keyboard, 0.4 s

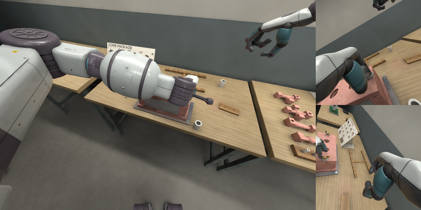R 457 232 493, 0 100 0, -50 0 87, 16, tips 24 32 133, 26 84 135, 9 54 93. L 176 414 414, 21 94 27, -30 33 -90, 0, tips 29 -54 100, 26 -60 154, 8 -55 93. Base. Head 0 51. Camera 615, 0 78 63, 100 0 0

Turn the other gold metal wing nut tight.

L> a16 f1 w34 index 0 -1 1
